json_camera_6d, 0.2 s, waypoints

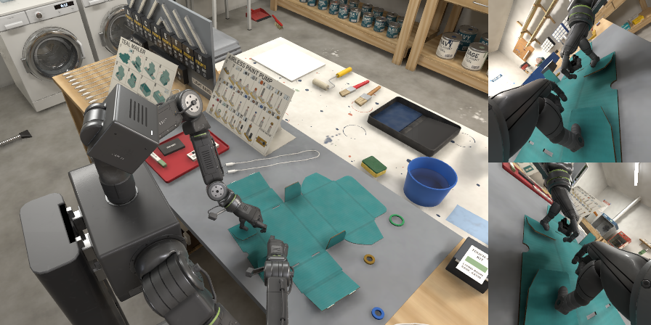R 91 302 1233, 3 47 88, 9 -88 47, 31, tips 13 9 91, 13 68 92, 5 36 63, -9 34 56, -18 33 50. L 38 238 1301, 28 77 57, -87 -4 49, 31, tips 13 -9 91, 13 -68 91, 6 -36 63, -8 -34 56, -18 -32 50. Base. Camera 1089, 0 -72 -69
{"right": {"position": [0.091, 0.302, 1.233], "rotation": [-0.996, -0.062, 0.070, 0.088, -0.879, 0.468], "gripper": 0.031, "thumb": [0.013, 0.009, 0.091], "index": [0.013, 0.068, 0.092], "middle": [0.005, 0.036, 0.063], "ring": [-0.009, 0.034, 0.056], "little": [-0.018, 0.033, 0.050]}, "left": {"position": [0.038, 0.238, 1.301], "rotation": [-0.396, 0.636, -0.663, -0.873, -0.037, 0.486], "gripper": 0.031, "thumb": [0.013, -0.009, 0.091], "index": [0.013, -0.068, 0.091], "middle": [0.006, -0.036, 0.063], "ring": [-0.008, -0.034, 0.056], "little": [-0.018, -0.032, 0.050]}, "base": [0.000, 0.000, 0.000]}

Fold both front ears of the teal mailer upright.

{"right": {"position": [0.095, 0.297, 1.216], "rotation": [-0.998, -0.045, 0.050, 0.063, -0.880, 0.470], "gripper": 0.029, "thumb": [0.013, 0.010, 0.090], "index": [0.013, 0.068, 0.092], "middle": [0.005, 0.037, 0.062], "ring": [-0.009, 0.034, 0.055], "little": [-0.018, 0.032, 0.049]}, "left": {"position": [0.033, 0.222, 1.295], "rotation": [-0.427, 0.628, -0.651, -0.857, -0.053, 0.512], "gripper": 0.029, "thumb": [0.012, -0.010, 0.090], "index": [0.013, -0.069, 0.091], "middle": [0.006, -0.037, 0.063], "ring": [-0.008, -0.034, 0.055], "little": [-0.018, -0.032, 0.050]}, "base": [0.000, 0.000, 0.000]}
